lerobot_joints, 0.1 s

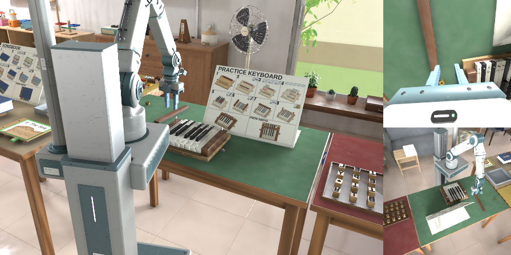R joints -3 36 -12 116 14 29 3, 506 -54 864, -1 0 -100, -38 -92 0, 36. Torso joints 541. Base. Camera -880 -396 1431, 89 16 -43, 18 -98 2
{"j1.pos": -2.6, "j2.pos": 36.2, "j3.pos": -11.6, "j4.pos": 116.2, "j5.pos": 13.8, "j6.pos": 29.1, "j7.pos": 3.5, "grip.pos": 32, "t1.pos": 540.8, "forward.pos": 0.0, "left.pos": 0.0, "turn_left.pos": 0.0}

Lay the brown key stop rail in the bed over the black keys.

{"j1.pos": -6.9, "j2.pos": 38.8, "j3.pos": -11.6, "j4.pos": 112.7, "j5.pos": 14.4, "j6.pos": 30.1, "j7.pos": 8.1, "grip.pos": 32, "t1.pos": 540.8, "forward.pos": 0.0, "left.pos": 0.0, "turn_left.pos": 0.0}
